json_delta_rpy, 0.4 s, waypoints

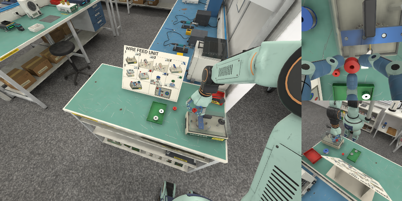R 449 107 945, 0 0 -100, -89 45 0, 27, tips 0 -22 146, 19 10 147, -18 11 146. Base. Camera 41 232 1525, 55 18 -82, 31 -95 0

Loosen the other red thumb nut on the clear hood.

{"arm": {"position": {"x": -0.5, "y": 0.0, "z": -0.3}, "rotation": {"roll": 0.1, "pitch": 0.4, "yaw": -55.4}, "grip": 0.23, "thumb": {"thumb_x": 0.0, "thumb_y": -1.7, "thumb_z": 0.1}, "index": {"index_x": 2.4, "index_y": 2.4, "index_z": 0.0}, "middle": {"middle_x": -2.0, "middle_y": 0.7, "middle_z": 0.0}}, "base": {"forward": -0.7, "left": 0.2, "turn_left": 0.0}}
